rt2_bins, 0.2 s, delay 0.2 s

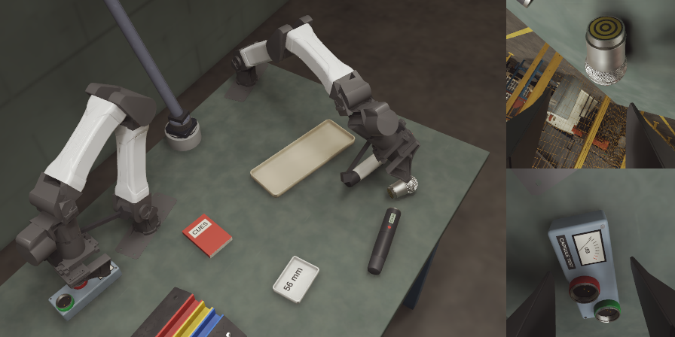R 51 -470 922, -2 -13 -99, 95 -31 2, 75. L 613 39 929, 74 21 -64, -49 82 -29, 75. Camera 704 -860 1960, -32 57 -76, 91 42 -7

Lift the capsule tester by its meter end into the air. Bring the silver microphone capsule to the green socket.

0 128 128 127 128 128 128 0 128 128 128 128 128 128 0
